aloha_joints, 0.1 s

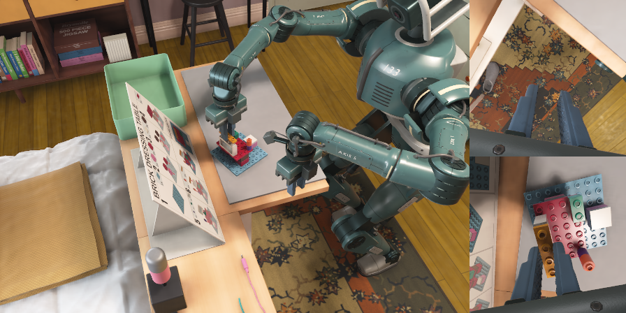R joints 107 -2 -105 45 -67 91 -69, 572 1 123, 0 0 -100, -92 -40 0, 14. L joints 117 50 -105 98 108 -93 -20, 465 251 140, 0 0 -100, -92 -40 0, 24. Torso joints 258. Base. Camera 789 862 1028, -17 -64 -75, -96 29 -3
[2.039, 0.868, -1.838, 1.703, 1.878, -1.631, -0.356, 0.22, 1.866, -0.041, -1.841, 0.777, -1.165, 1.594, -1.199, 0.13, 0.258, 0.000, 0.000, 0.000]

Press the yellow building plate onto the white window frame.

[2.038, 0.868, -1.838, 1.703, 1.879, -1.631, -0.356, 0.22, 1.856, -0.040, -1.844, 0.786, -1.172, 1.578, -1.199, 0.00, 0.258, 0.000, 0.000, 0.000]
